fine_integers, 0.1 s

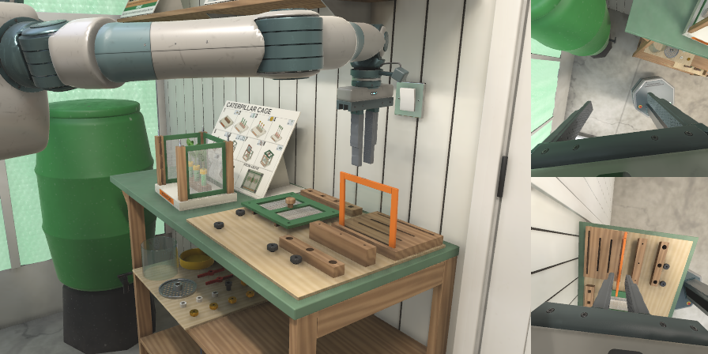R 526 -663 212, 4 0 -100, -90 43 -3, 26. L 397 418 339, 0 0 -100, 0 -100 0, 128. Base. Camera -484 -1012 456, 83 50 -26, 52 -86 0
52616,-66336,21190,-16572,26284,-287,2586,39651,41772,33920,-31410,-1,26,12800,0,0,0

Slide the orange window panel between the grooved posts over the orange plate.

52112,-68169,19741,-16722,26371,-359,2586,39662,41800,33906,-31412,-1,17,12800,3,0,-2
